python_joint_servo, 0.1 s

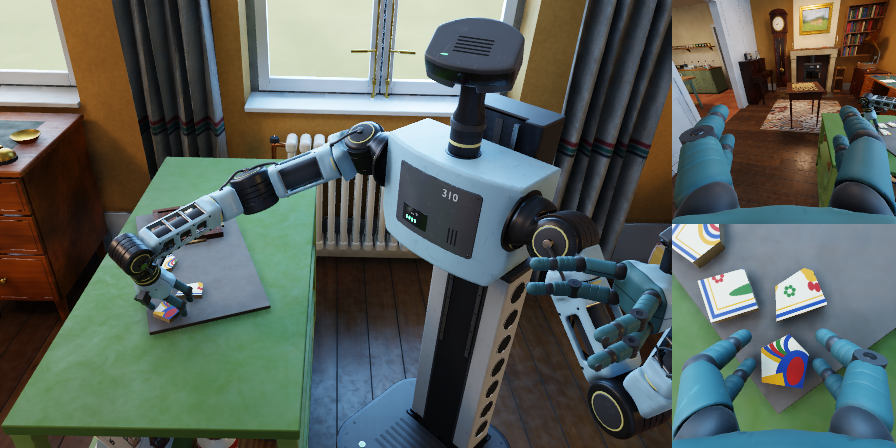R joints 62 37 -58 49 -127 108 62, 509 -425 804, -35 -22 -91, -54 84 1, 66, tips 19 -41 131, 19 41 131, -19 41 131, -19 -41 131. L joints 16 41 62 131 -80 93 -100, 361 373 1241, 85 -52 -7, -52 -85 -7, 112, tips 19 66 131, 19 -66 131, -19 -66 131, -19 66 131. Torso joints 650. Base. Camera 872 533 1644, -57 -62 -54, -75 67 2
right.servo_j([1.076, 0.652, -1.004, 0.852, -2.215, 1.878, 1.077])
right.gripper.move(0.066)
right.move_thumb(0.019, -0.041, 0.131)
right.move_index(0.019, 0.041, 0.131)
right.move_middle(-0.019, 0.041, 0.131)
right.move_ring(-0.019, -0.041, 0.131)
left.servo_j([0.283, 0.712, 1.086, 2.278, -1.390, 1.615, -1.751])
left.gripper.move(0.112)
left.move_thumb(0.019, 0.066, 0.131)
left.move_index(0.019, -0.066, 0.131)
left.move_middle(-0.019, -0.066, 0.131)
left.move_ring(-0.019, 0.066, 0.131)
torso.move(0.650)
base.move(0.000, 0.000, 0.000)

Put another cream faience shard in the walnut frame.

right.servo_j([1.071, 0.658, -1.002, 0.862, -2.213, 1.878, 1.080])
right.gripper.move(0.053)
right.move_thumb(0.019, -0.029, 0.131)
right.move_index(0.019, 0.029, 0.131)
right.move_middle(-0.019, 0.029, 0.131)
right.move_ring(-0.019, -0.029, 0.131)
